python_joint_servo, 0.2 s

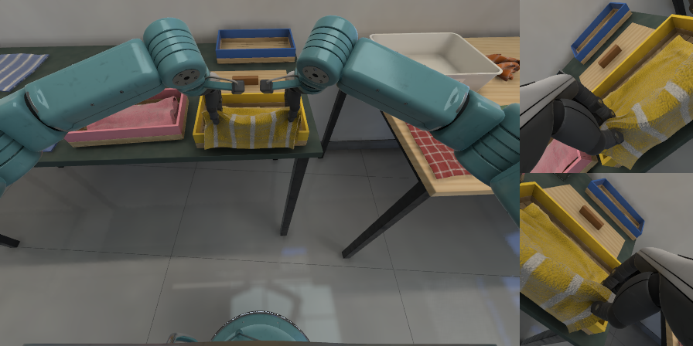R joints 86 23 -70 96 42 -88 63, 607 -76 115, -1 0 -100, 100 3 -1, 3, tips 17 37 123, 21 54 125, 5 56 124. L joints 87 29 -72 100 44 -88 66, 602 108 115, 0 0 -100, -100 -3 0, 2, tips 17 -34 124, 23 -51 126, 4 -50 126. Torso joints 207. Base. Head 0 55. Camera 184 0 469, 57 0 -82, 0 -100 0
right.servo_j([1.499, 0.409, -1.224, 1.675, 0.741, -1.536, 1.096])
right.gripper.move(0.003)
right.move_thumb(0.017, 0.037, 0.123)
right.move_index(0.021, 0.054, 0.125)
right.move_middle(0.005, 0.056, 0.124)
left.servo_j([1.522, 0.500, -1.260, 1.742, 0.766, -1.536, 1.154])
left.gripper.move(0.002)
left.move_thumb(0.017, -0.034, 0.124)
left.move_index(0.023, -0.051, 0.126)
left.move_middle(0.004, -0.050, 0.126)
torso.move(0.207)
base.move(0.000, 0.000, 0.000)
head.move(0.001, 0.958)

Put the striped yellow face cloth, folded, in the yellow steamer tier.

right.servo_j([1.496, 0.369, -1.229, 1.553, 0.719, -1.464, 1.044])
right.gripper.move(0.000)
right.move_thumb(0.017, 0.051, 0.118)
right.move_index(0.020, 0.044, 0.121)
right.move_middle(0.004, 0.053, 0.122)
left.servo_j([1.513, 0.473, -1.262, 1.634, 0.751, -1.469, 1.100])
left.gripper.move(0.000)
left.move_thumb(0.017, -0.053, 0.118)
left.move_index(0.020, -0.038, 0.120)
left.move_middle(0.005, -0.042, 0.122)
